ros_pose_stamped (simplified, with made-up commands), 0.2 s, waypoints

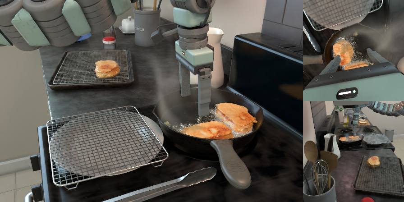R 637 160 105, 8 4 -100, -39 92 1, 99. Base. Camera 608 -491 431, -11 88 -45, 99 12 -1
pose: {position: {x: 0.6373, y: 0.1595, z: 0.1051}, orientation: {x: -0.201, y: 0.979, z: 0.013, w: 0.043}}
gripper: {position: 0.0993}
base: {forward: 0.0000, left: 0.0000, turn_left: 0.000}

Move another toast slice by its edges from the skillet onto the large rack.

pose: {position: {x: 0.6613, y: 0.1302, z: 0.1031}, orientation: {x: -0.150, y: 0.988, z: 0.007, w: 0.036}}
base: {forward: 0.0000, left: -0.0001, turn_left: 0.000}
